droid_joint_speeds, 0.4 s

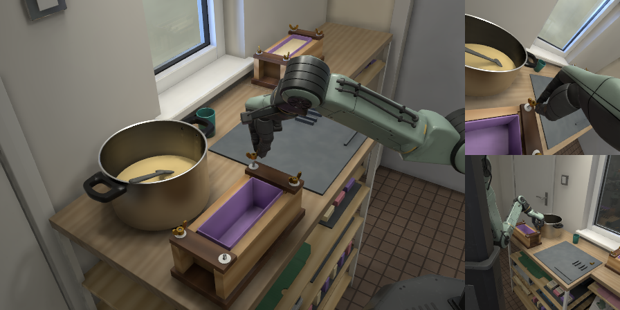R joints 11 12 108 -40 -102 59, 542 -225 158, 2 -8 -100, 8 -99 8, 0, tips 20 45 148, 23 63 151, 8 53 79, -13 51 70. Torso joints 682. Base. Camera 757 498 703, -17 -78 -60, -97 24 -4

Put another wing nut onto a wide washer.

[-0.04, -0.01, -0.03, -0.10, 0.02, 0.09, 1.00, 0.000, 0.000, 0.000, 0.000, 0.000, 0.000, 0.000, 0.000, 0.000, 0.000, 0.000, 0.000, 0.000, 0.000, 0.000, 0.000]
